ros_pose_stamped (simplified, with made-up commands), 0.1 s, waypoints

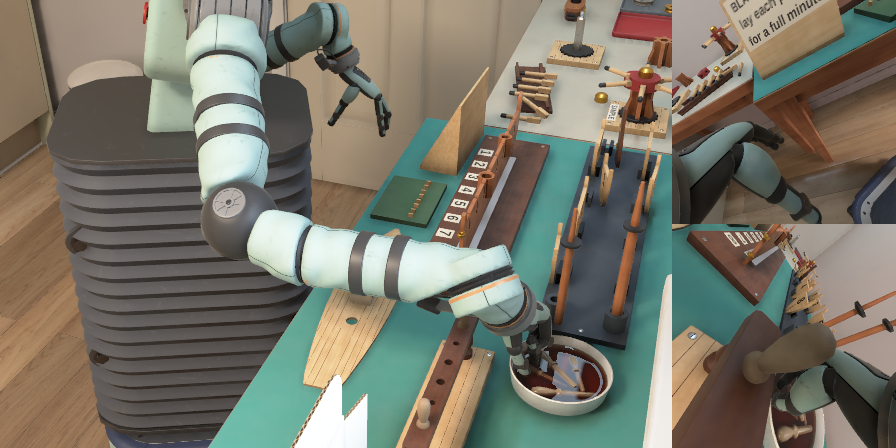R 420 -592 18, 13 -11 -98, 74 67 2, 1, tips 13 29 105, 13 49 105, 5 37 59. L 292 143 -20, -23 -13 -96, -97 9 22, 81, tips 13 10 103, 18 -89 104, 3 -90 105. Base. Camera 116 -1398 764, 7 84 -54, 100 -9 -1
right_pose: {position: {x: 0.4197, y: -0.5918, z: 0.0182}, orientation: {x: 0.403, y: 0.911, z: -0.025, w: 0.085}}
right_gripper: {position: 0.0006}
right_thumb: {thumb_x: 0.0126, thumb_y: 0.0294, thumb_z: 0.1051}
right_index: {index_x: 0.0134, index_y: 0.0487, index_z: 0.1053}
right_middle: {middle_x: 0.0052, middle_y: 0.0366, middle_z: 0.0592}
left_pose: {position: {x: 0.2922, y: 0.1428, z: -0.0196}, orientation: {x: 0.674, y: -0.726, z: -0.031, w: 0.133}}
left_gripper: {position: 0.0806}
left_thumb: {thumb_x: 0.0127, thumb_y: 0.0103, thumb_z: 0.1033}
left_index: {index_x: 0.0178, index_y: -0.0890, index_z: 0.1043}
left_middle: {middle_x: 0.0034, middle_y: -0.0895, middle_z: 0.1052}
base: {forward: 0.0000, left: 0.0000, turn_left: 0.000}

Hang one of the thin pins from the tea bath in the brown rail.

right_pose: {position: {x: 0.4195, y: -0.5912, z: 0.0188}, orientation: {x: 0.403, y: 0.911, z: -0.025, w: 0.084}}
right_gripper: {position: 0.0000}
right_thumb: {thumb_x: 0.0136, thumb_y: 0.0342, thumb_z: 0.1038}
right_index: {index_x: 0.0141, index_y: 0.0448, index_z: 0.1048}
right_middle: {middle_x: 0.0051, middle_y: 0.0365, middle_z: 0.0590}
left_pose: {position: {x: 0.2922, y: 0.1431, z: -0.0196}, orientation: {x: 0.675, y: -0.725, z: -0.032, w: 0.132}}
base: {forward: -0.0001, left: -0.0006, turn_left: 0.000}
